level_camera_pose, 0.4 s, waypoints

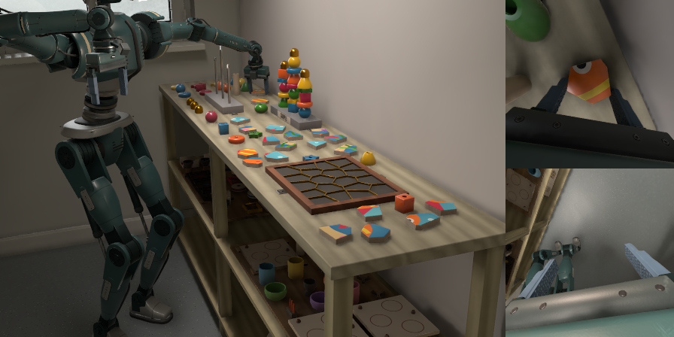R -405 337 1598, 0 100 0, -45 0 -89, 110. L 11 577 2725, 8 98 18, 91 0 -41, 70. Base. Camera 597, -1 33 94, 100 3 0
R399584650500600500455500411110 L503644931508598518591500459070 B500500500

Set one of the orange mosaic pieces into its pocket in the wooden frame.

L502615925508598518592500461067
